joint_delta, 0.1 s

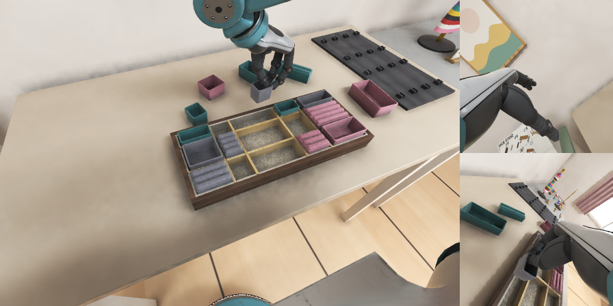R joints 135 28 -121 100 -87 106 -33, 539 -257 108, 1 -7 -100, 6 -100 7, 0, tips 15 39 124, 22 50 125, 5 53 125. L joints 30 109 36 133 82 -66 58, 460 302 376, 57 0 -82, -82 1 -57, 96, tips 15 12 123, 21 -106 124, 4 -106 125. Torso joints 170. Base. Head -22 54. Camera 198 -27 392, 55 -22 -81, -37 -93 0

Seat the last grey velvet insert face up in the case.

R504407497468573492560500t503519492i498488495m500494497 L499498499502498501501500t500500500 T501 B500500500
